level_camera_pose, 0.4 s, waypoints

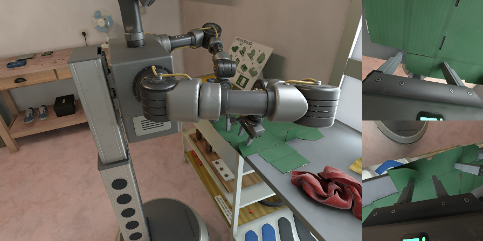R 233 613 805, -13 94 31, -35 -33 87, 46. L 164 640 980, 1 100 -2, 37 -3 -93, 100. Base. Camera 654, -4 53 85, 100 7 0
R558653451487594531465467587046 L541660495501600498537497407100 B500500500

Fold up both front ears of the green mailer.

R558658451487594532465466587046 L541661495501600497538497407100
